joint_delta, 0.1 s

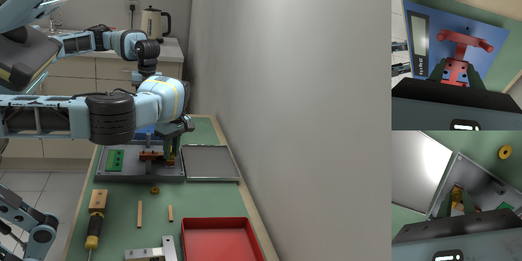R joints 125 13 -98 78 -84 84 114, 560 -32 869, 0 1 -100, -75 -66 0, 25. L joints 125 56 -89 112 -86 93 -35, 482 271 917, 1 0 -100, 100 -1 1, 50. Torso joints 355. Base. Camera 465 -927 1393, 16 89 -43, 99 -14 9

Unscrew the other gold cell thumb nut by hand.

R499502504505494502204475 L501500501501501501500490 B500500500
